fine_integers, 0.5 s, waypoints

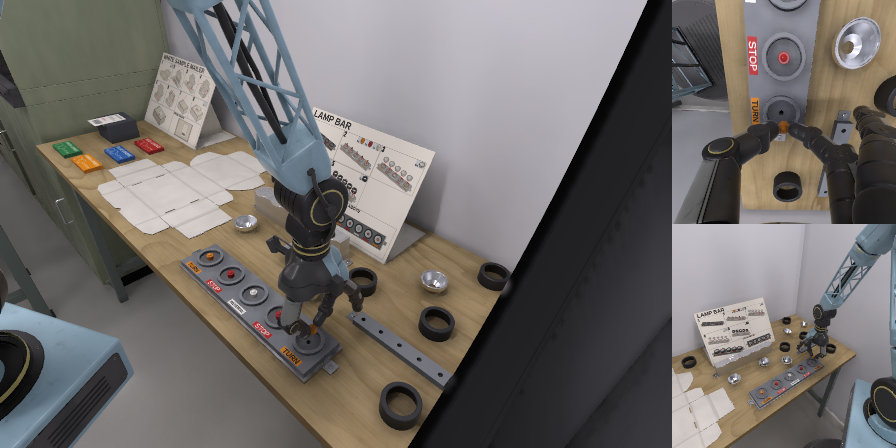R 386 -311 930, 1 -1 -100, 90 -43 2, 11, tips 0 -18 176, 30 98 175, 0 16 178, -30 94 176. Camera -55 -470 1487, 79 22 -58, 30 -95 4
38598,-31092,92987,26486,16650,123,1051,0,-1821,17579,3034,9846,17511,0,1560,17768,-3034,9427,17630

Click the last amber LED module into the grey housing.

38534,-30596,91574,26548,16688,160,0,0,-1182,17384,3034,9803,17532,0,624,17367,-3034,9417,17632
